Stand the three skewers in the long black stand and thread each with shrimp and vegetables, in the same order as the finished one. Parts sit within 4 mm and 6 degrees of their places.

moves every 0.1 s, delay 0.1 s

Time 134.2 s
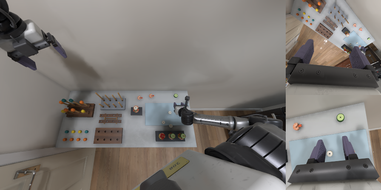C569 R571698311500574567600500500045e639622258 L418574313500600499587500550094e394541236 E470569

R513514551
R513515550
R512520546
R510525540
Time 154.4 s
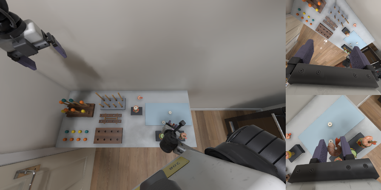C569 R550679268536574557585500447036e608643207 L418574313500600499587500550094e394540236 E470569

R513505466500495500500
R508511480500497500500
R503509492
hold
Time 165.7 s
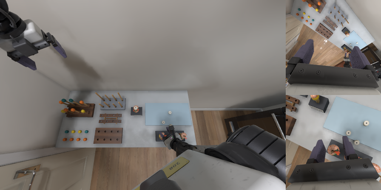C569 R538684258466575557586500551043e633631233 L418574313500600499587500550094e394540236 E470569

R524522546501517500500
R524523545500516500497
R524523545500516500500e496504508
R524522544500516500500
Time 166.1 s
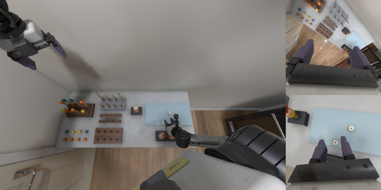C568 R546690280480574564595500530037e632629241 L416572315500600499586500550094e392538238 E470569

R524524542500516500500
R522527539500515500500
R518531532500512500500
R510530519500507500500
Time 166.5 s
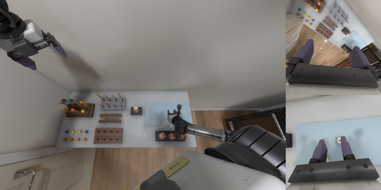C569 R558703296495574567600500507037e631634242 L418574313500600499587500550094e394540236 E470569

R505525508500503499500
R501514501
hold
R500500500
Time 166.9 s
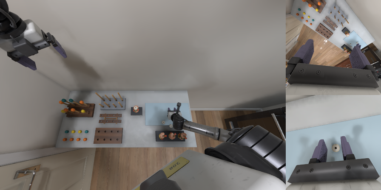C569 R561713301500574567600500500037e626638243 L418574313500600499587500550094e394540236 E470569

hold
R500501500
R500507500
R499515500
R499519499
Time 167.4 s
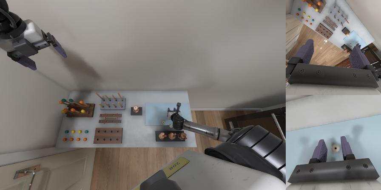C569 R561714301500574567600500501037e626638243 L418574313500600499587500550094e394540236 E470569

R500519499500500500497
R501517500
R500514500
R500508500
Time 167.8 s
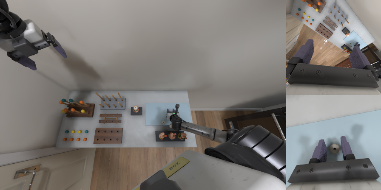C569 R561722301500574567600500501037e622641242 L418574313500600499587500550094e394540236 E470569

R500503499
R500501500500500500497
hold
R500500500500500500497
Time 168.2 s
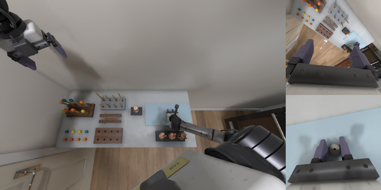C569 R561724301500574567600500501032e621642242 L418574313500600499587500550094e394540236 E470569

hold
R500499500500500500497
hold
R500500500
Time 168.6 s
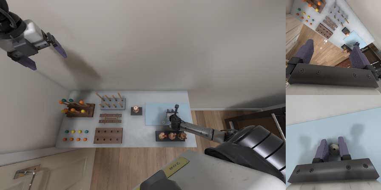C569 R561724301500574567600500501027e621642242 L418574313500600499587500550094e394540236 E470569

hold
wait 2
R500490499
R501479497
R504468490
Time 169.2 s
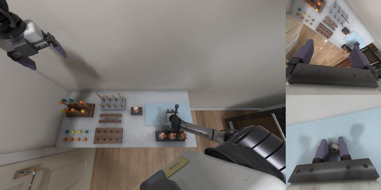C569 R561724301500574567600500501027e621642242 L418574313500600499587500550094e394540236 E470569

R506462482
R508461473
R510463468
R510464465e522477479
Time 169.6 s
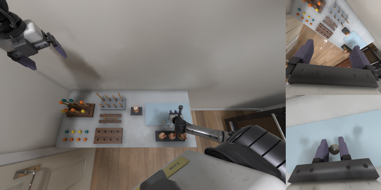C569 R563708294500574567600500501027e631634239 L418574313500600499587500550094e394540236 E470569

R510464465
R510464465
R510464465
R511466464
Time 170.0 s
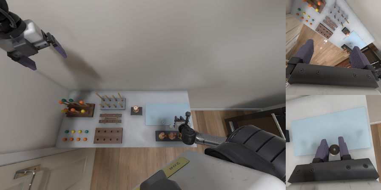C569 R566695281500574567600500501027e640624231 L418574313500600499587500550094e394540236 E470569

R511469461
R512478459
R512488458e511479493
R509501468e507491508
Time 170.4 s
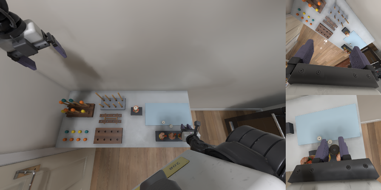C569 R572680263500574567600500501027e646612223 L418574313500600499587500550094e394540236 E470569

R506509483e502501512
R502509493e499504507
Re499502503
R500501500
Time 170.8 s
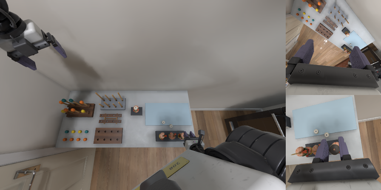C568 R573680256500574567600500501027e646609228 L416572315500600499586500550094e392538238 E470569

hold
R500501500
R500506500
R500513499
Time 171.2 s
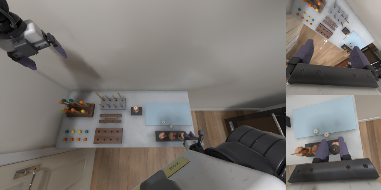C569 R575682253500574567600500501027e648611226 L418574313500600499587500550094e394541236 E470569

R500517499
R499519500
R500520501
R500519500500500500509
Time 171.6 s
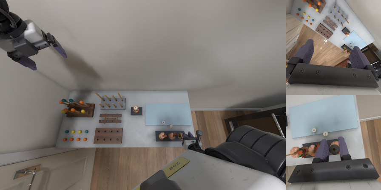C569 R575689253500574567600500501027e646614225 L418574313500600499587500550094e394541236 E470569

R500512500
hold
hold
R500500500
